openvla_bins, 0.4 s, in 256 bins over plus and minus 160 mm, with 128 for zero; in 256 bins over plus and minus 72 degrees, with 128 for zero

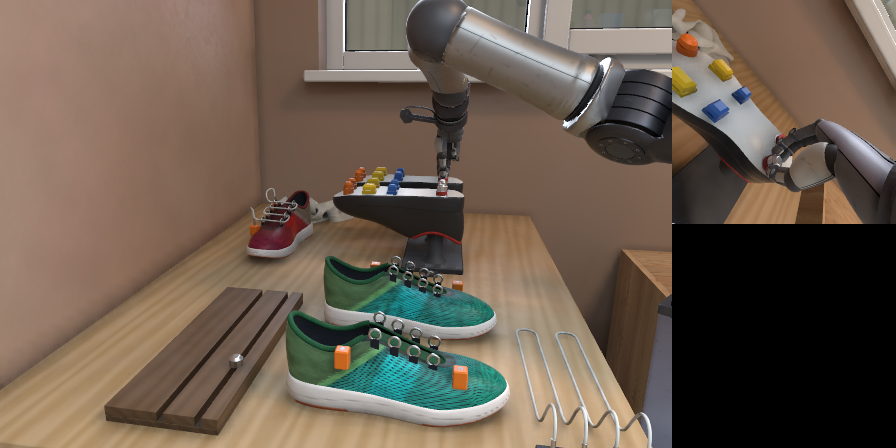R 228 -111 1184, 0 97 26, 25 -25 93, 12, tips 12 27 104, 20 51 105, 5 51 105, -8 34 52. Base. Camera 382, 0 -96 -27

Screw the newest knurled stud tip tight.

128 128 128 128 196 147 0 129 130 128 128 127 128 128 127 128 128 128 126 128 128 128
